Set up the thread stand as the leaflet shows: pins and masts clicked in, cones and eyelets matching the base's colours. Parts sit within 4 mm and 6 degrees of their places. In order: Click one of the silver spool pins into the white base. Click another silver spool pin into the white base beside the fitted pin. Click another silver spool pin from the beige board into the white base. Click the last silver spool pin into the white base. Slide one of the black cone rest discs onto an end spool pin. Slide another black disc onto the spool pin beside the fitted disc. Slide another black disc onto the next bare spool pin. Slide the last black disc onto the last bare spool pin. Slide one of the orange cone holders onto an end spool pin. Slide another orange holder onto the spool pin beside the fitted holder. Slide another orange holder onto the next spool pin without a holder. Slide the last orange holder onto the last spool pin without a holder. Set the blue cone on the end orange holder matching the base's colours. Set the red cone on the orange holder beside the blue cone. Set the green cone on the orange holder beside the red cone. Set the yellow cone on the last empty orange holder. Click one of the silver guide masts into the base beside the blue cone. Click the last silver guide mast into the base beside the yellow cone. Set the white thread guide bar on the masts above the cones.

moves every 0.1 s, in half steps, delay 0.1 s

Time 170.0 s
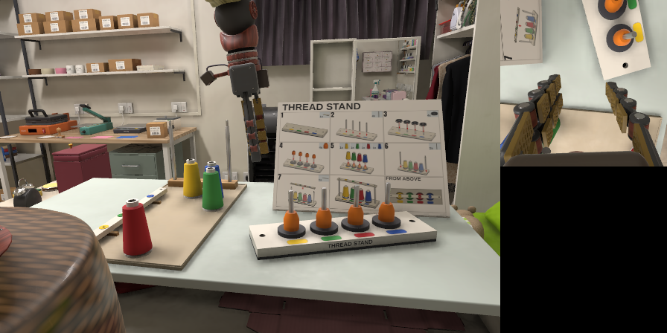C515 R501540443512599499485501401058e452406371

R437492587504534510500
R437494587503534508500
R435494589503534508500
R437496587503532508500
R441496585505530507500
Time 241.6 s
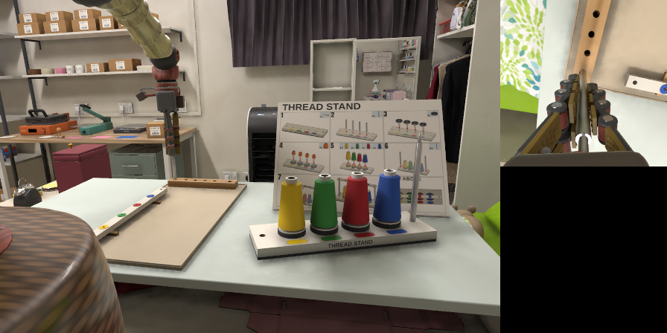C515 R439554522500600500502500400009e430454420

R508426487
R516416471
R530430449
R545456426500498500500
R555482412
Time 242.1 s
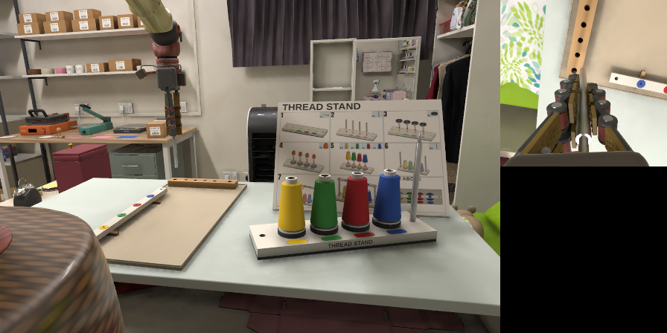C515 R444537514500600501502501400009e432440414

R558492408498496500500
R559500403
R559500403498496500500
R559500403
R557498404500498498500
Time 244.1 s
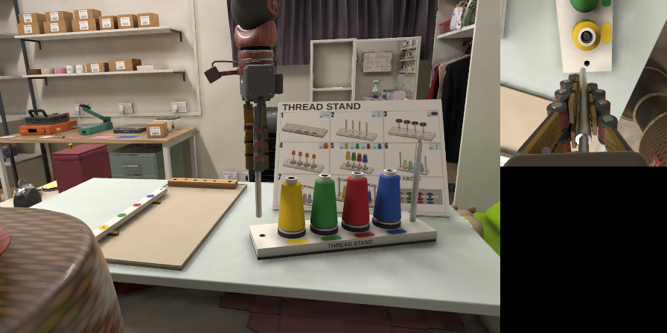C515 R503542417500600501513501401009e455400358

R503522493
R498506498
hold
R498494498500500500500
R498496498
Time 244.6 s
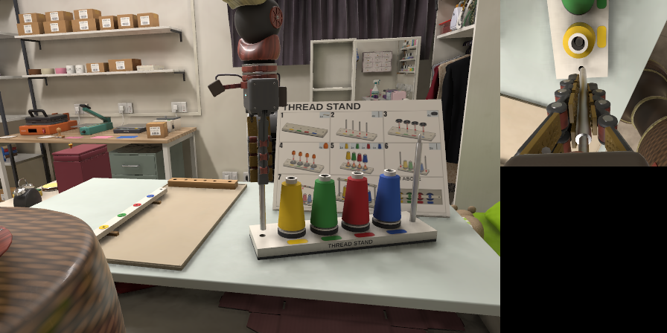C515 R504547416500600500513500401009e457402359

hold
R498502500
R496506503
R496508503
R496506501
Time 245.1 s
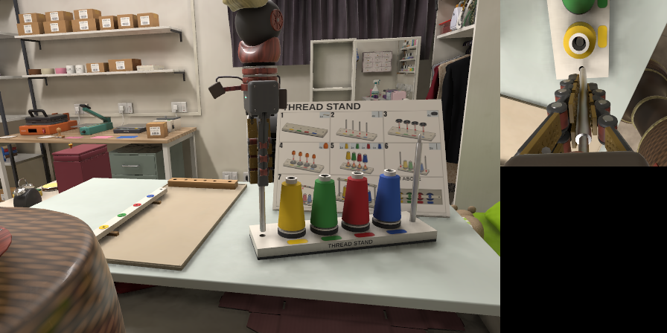C515 R504548416500600500513500401009e458403360

R496506499
R496508499
R498508498
R498508500
R498508498
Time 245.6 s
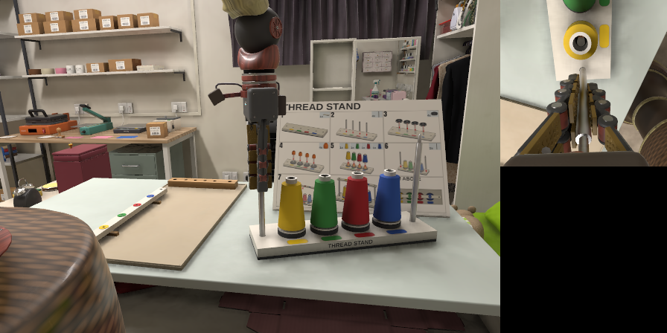C515 R504551416500600500513500401009e459405361

R498508498
R498508498
R498508498
R497508496
R497508496
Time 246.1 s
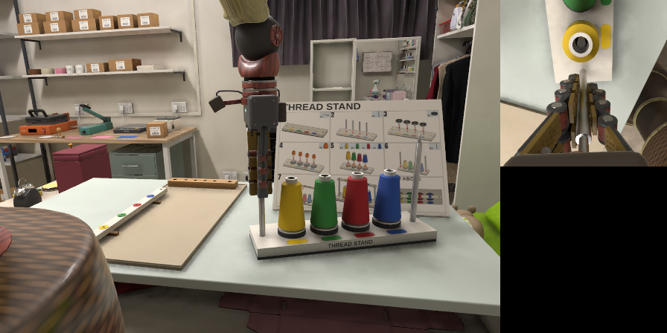C515 R504554417500600500513500401009e460406363

R497508496
R495512497
R495516497
R495520495
R495524495
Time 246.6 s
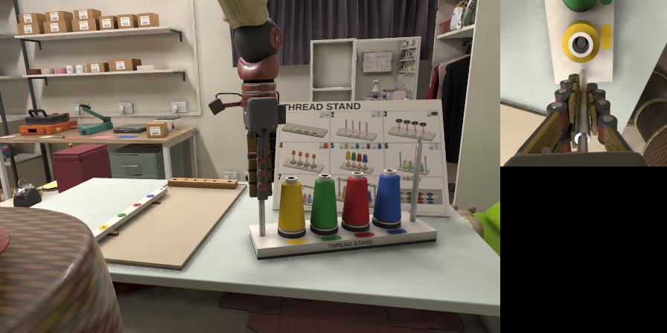C515 R504555417500600500513500401009e460407364

R495526495
hold
R500498498
hold
hold
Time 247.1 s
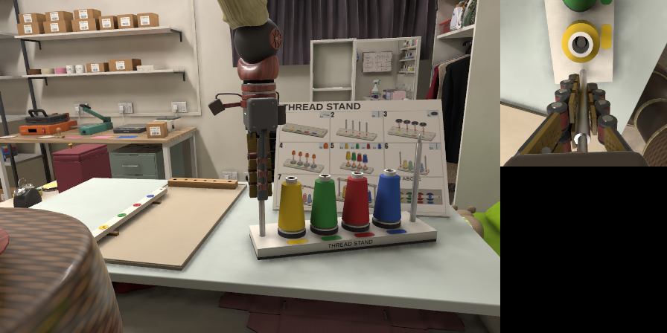C515 R504555417500600500513500401009e460407364

hold
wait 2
R497494496
R495490497
hold
hold
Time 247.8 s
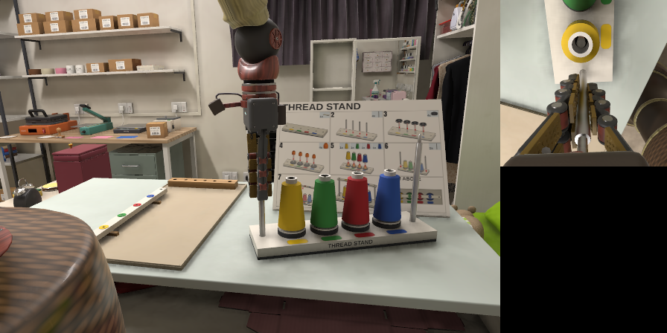C515 R504555417500600500513500401009e460407363

R495492497
R495496497500498500519
hold
hold
hold
hold
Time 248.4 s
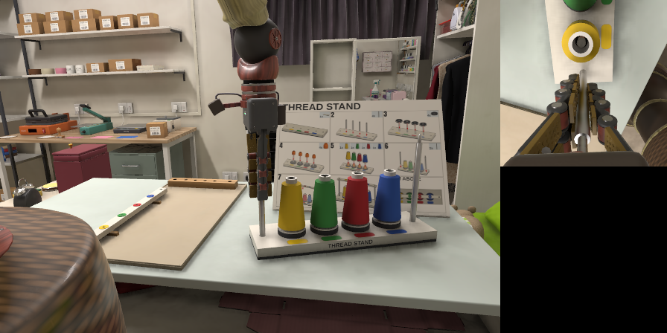C515 R504555417500600500514500401009e460406363

hold
hold
hold
R500494500
R500474498
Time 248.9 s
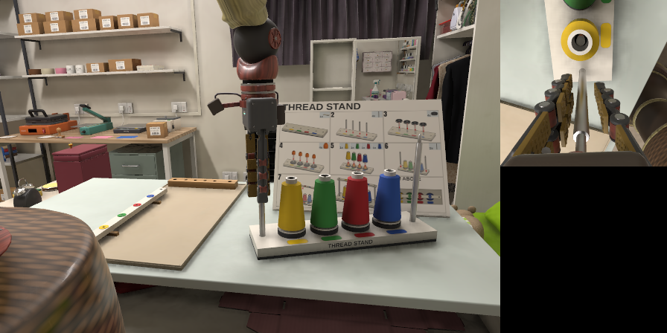C515 R504555416500600500514500401028e460407363

R498450498
R498422498
R496404499500500500512
R491404497
R481422495
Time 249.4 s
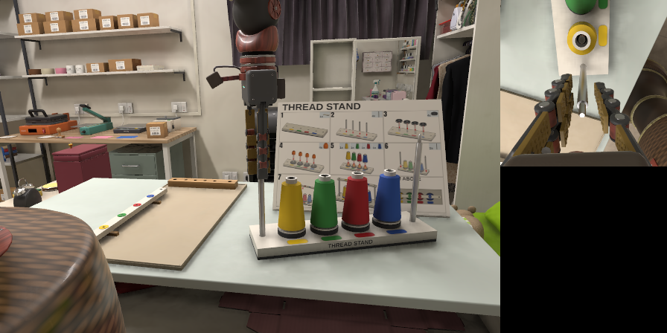C515 R504540416500600500514500401028e455400357

R458456491498490500500
R431488487500478500500
R407512487500472502500
R395522493500470502500
R400526508498470500500
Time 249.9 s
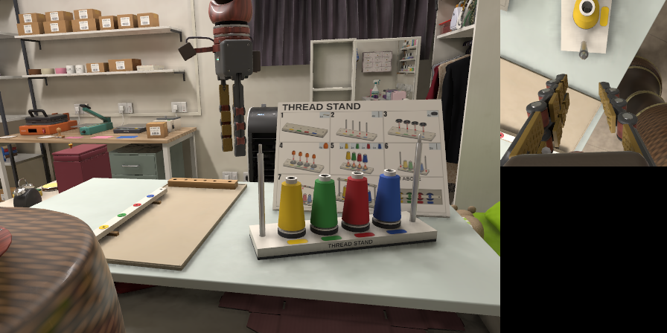C515 R490531414500600501527500404040e444393349

R409526525500472500500
R422524533500470502500
R434522533500464502500
R441518538500462502500
R440520540500462502500
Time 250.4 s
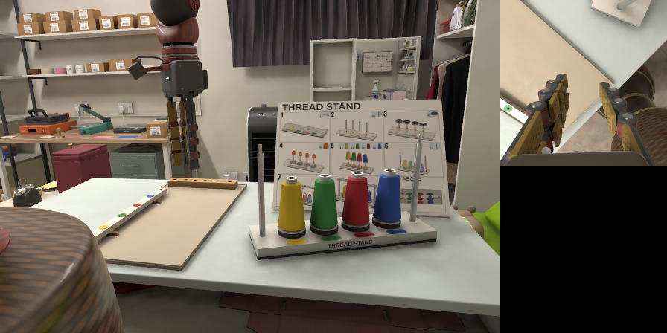C515 R467539421501600500554499416040e437394354

R437522547502462502500
R433524551502462502500
R430524556500462502500
R429526562500462502500
R426528567502462502500
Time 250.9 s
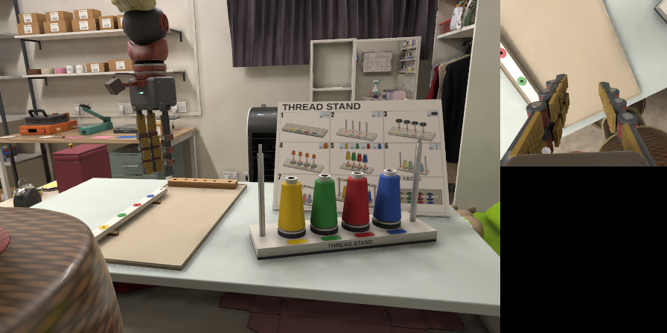C515 R449545434501600499580499440040e433399365

R422528567502464502500
R422530567502464502500
R425532565502468502500
R443542550502476502500
R465548532502486502500
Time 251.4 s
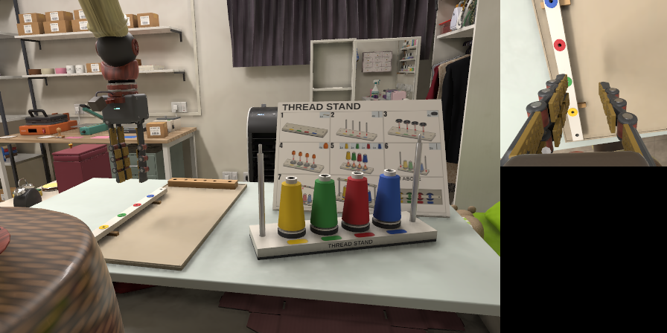C515 R429554452501600499595499469040e424409381

R484538515
R497522505
R502508500502500502500
hold
hold
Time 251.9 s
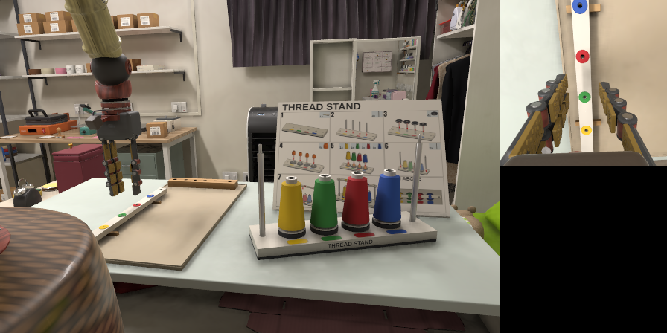C515 R423563457500600500597500475040e422415388

hold
hold
hold
R502498500
hold
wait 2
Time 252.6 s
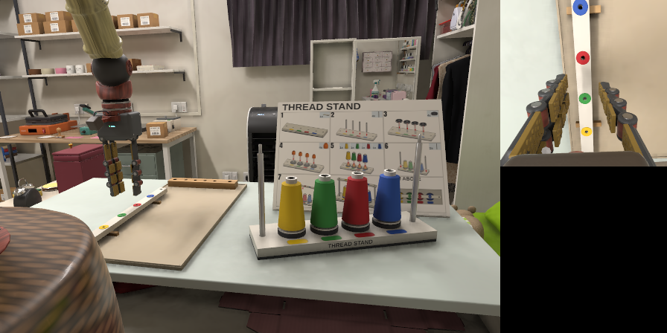C515 R423564458500600500597500475040e422415388

R502512498
R504530497
R503542495
R501540496
R502534498
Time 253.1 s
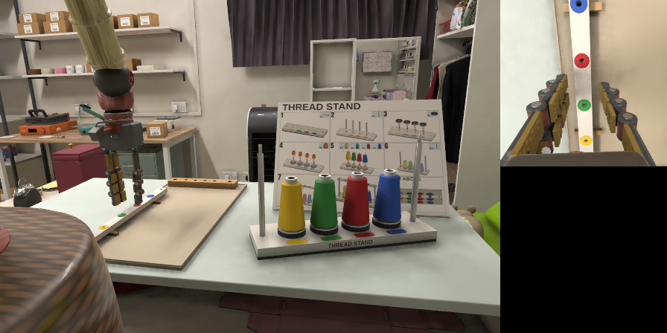C515 R424571457500600500597500475040e422419391

R502526498
R502514498
hold
hold
R501496496500500500477
hold
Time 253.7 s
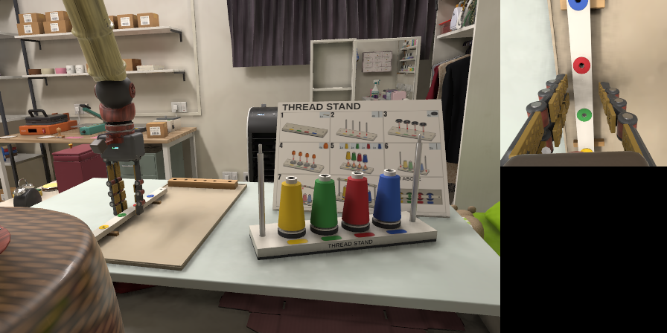C515 R424576458500600500597500475040e422423394

R500498498
hold
hold
hold
hold
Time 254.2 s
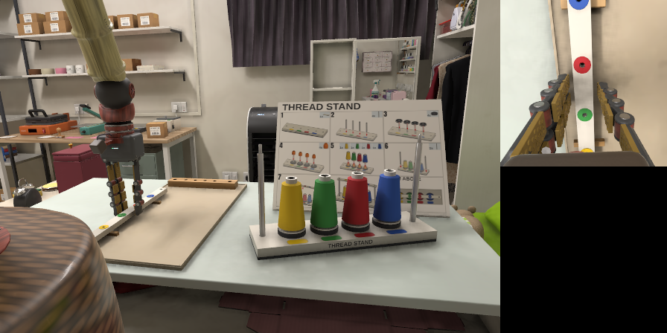C515 R423576457500600500597500475032e422423394

hold
hold
hold
R502496498500500500490
hold
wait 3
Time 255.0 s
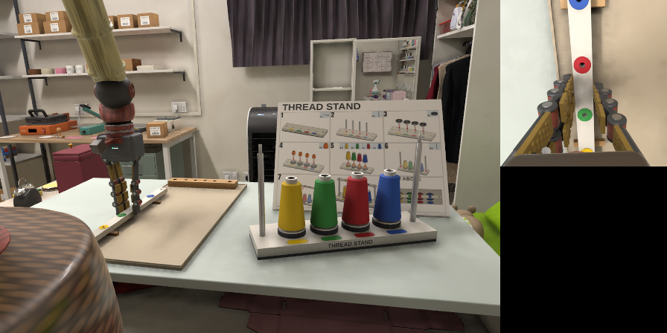C515 R423576457500600500597500475023e422423394

hold
hold
hold
R502476498
R504452497
R514422496
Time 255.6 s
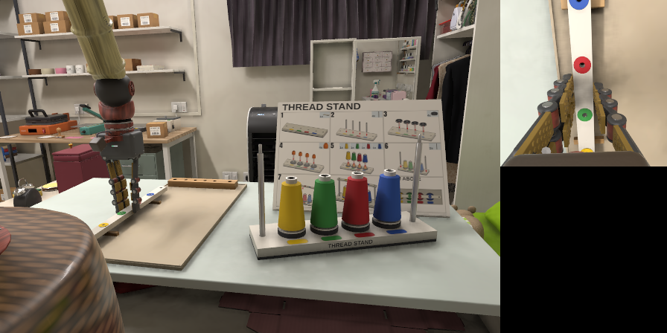C515 R424573457500600500597500475023e422422393

R527406492
R548404486500508500500
R569416479500518500500
R587434474498524500500
R597450472498526500500
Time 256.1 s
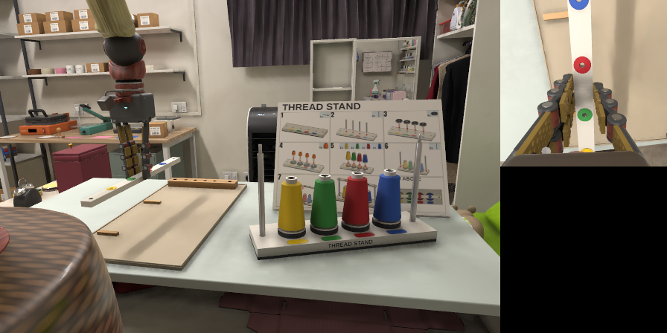C515 R435551454500600501594500467023e427408381

R600458470498528500500
R602460469500528498500
R604460469500530498500
R604460467498532498500
R602460469498532498500
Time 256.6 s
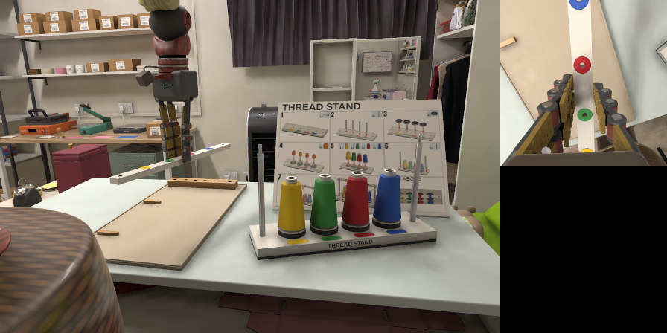C515 R462541446499600500582501443023e438402371

R602462469500532498500
R605462471500532498500
R604460469500532498500
R602460469500534498500
R600462470500534498500
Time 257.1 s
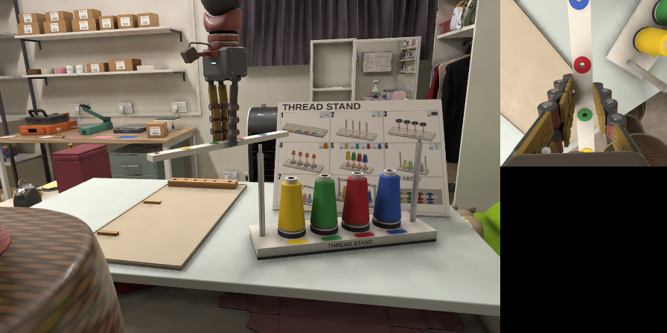C515 R490531438499600500562501422023e447400365

R600460470498532498500
R600460470498530498500
R601460472500530498500
R600462470500530500500
R600460470500528500500
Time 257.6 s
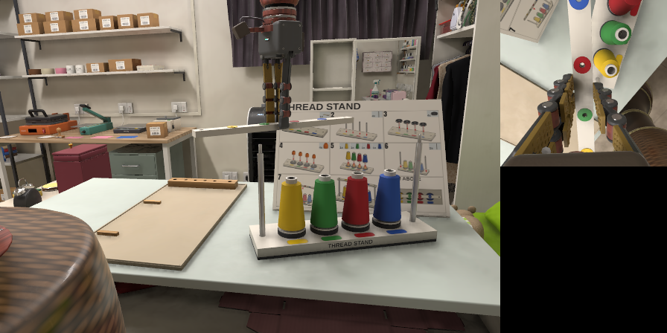C515 R517521430499600500536500407023e458400361

R598464470500526498500
R591474471500526498500
R579492475500524498500
R556520483500514498500
R533540489
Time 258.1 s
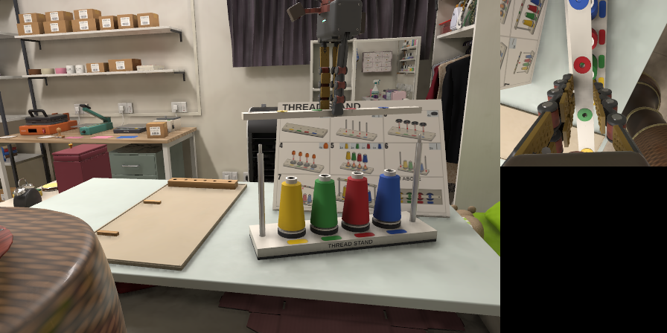C515 R542516423499600500514501401023e470403359

R511538494
R502522498
R495508497500500498500
hold
hold
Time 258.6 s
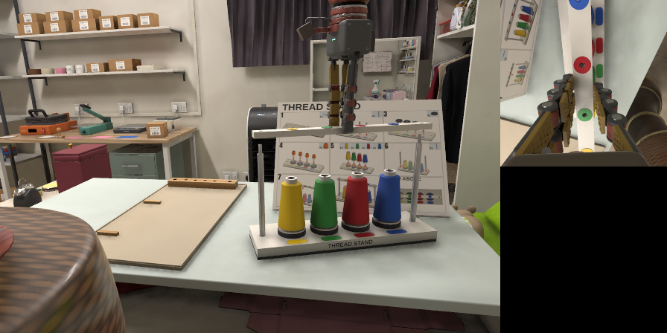C515 R545524422500600500513500401023e474407361

hold
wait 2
R496494499
R494494499
hold
hold
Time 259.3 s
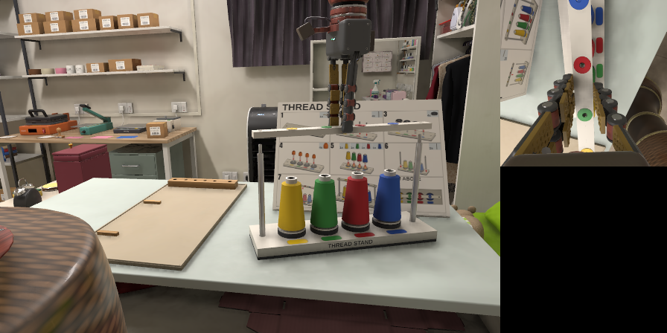C515 R545523422500600500513500401023e474407361

hold
R497498496
R497502496
R497506496
R497508496
R497508496
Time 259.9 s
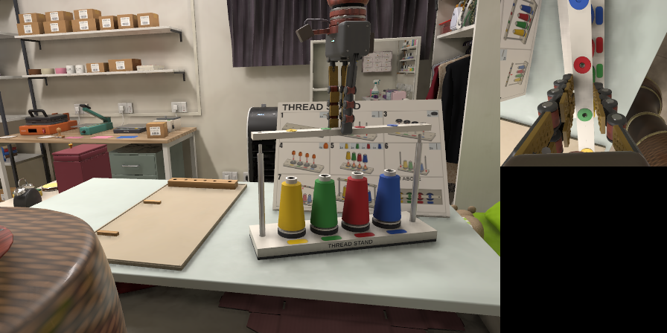C515 R545525422499600500513500401023e474407361

R498506498
R498506498
R498508498
R496508499
R496506499
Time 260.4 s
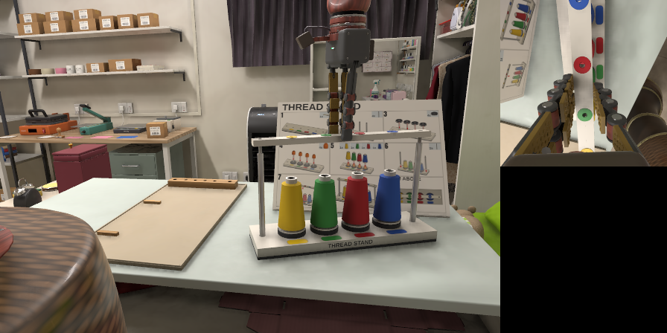C515 R545528422499600500513500401023e475408362

R498506498
R497506496
R497508496
R498504498
hold
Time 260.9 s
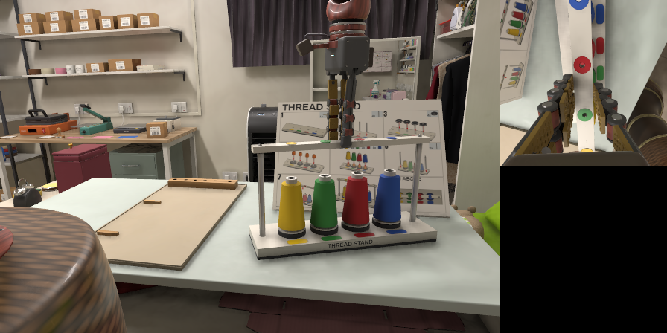C515 R545531422499600500513500401023e475409362

hold
R498498498500500500523
hold
hold
hold
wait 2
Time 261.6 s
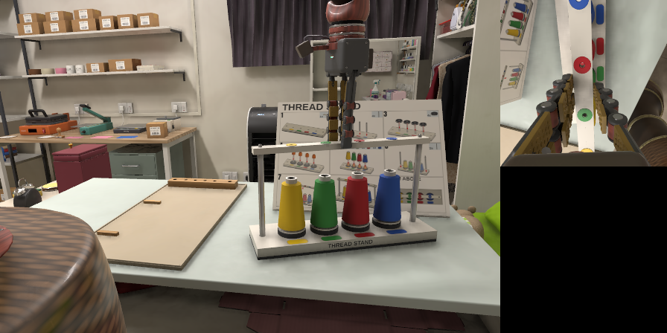C515 R545531422500600500513500401028e476410363

hold
hold
R498492498
R498476498
R498452498
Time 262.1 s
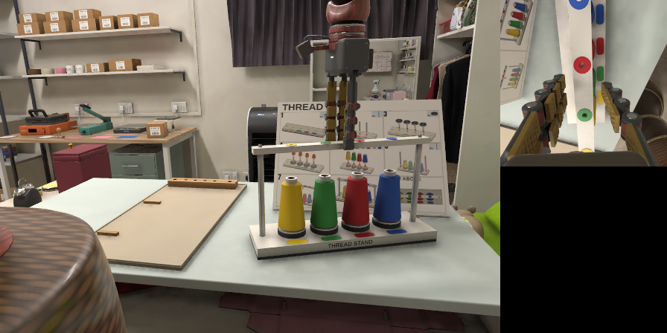C515 R545531422500600500513500401046e475410363

R493424493
R484410486
R467408473
R453416459
R446426452
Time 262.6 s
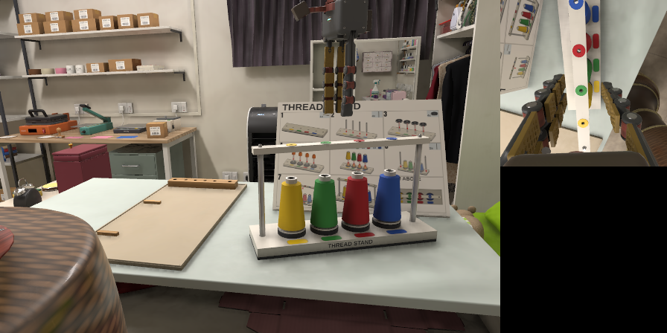C515 R542513419500600500513500401046e468401356

R446440454
R458458464
R472474476
R486488488
hold
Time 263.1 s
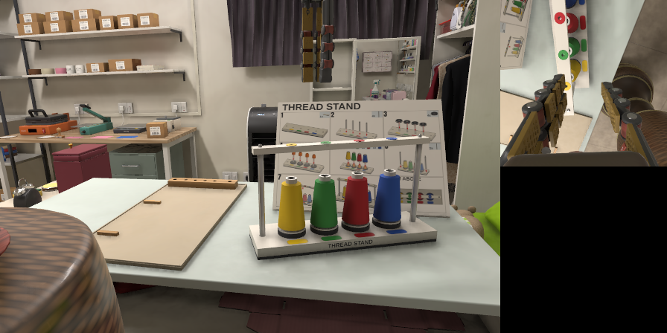C515 R530499409500600500513500401046e456391346

R498496498
hold
hold
hold
hold
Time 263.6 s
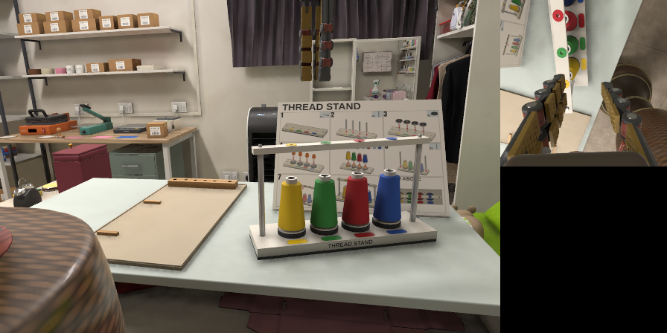C515 R530499409500600500513500401046e455391345

R495496497
hold
hold
R498496498
hold
hold
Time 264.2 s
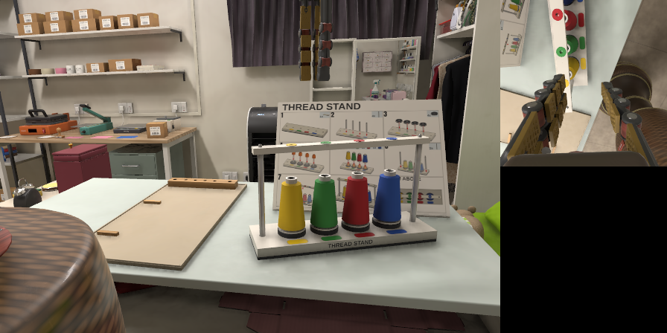C515 R529499409500600500513500401046e455391345

hold
hold
hold
hold
hold
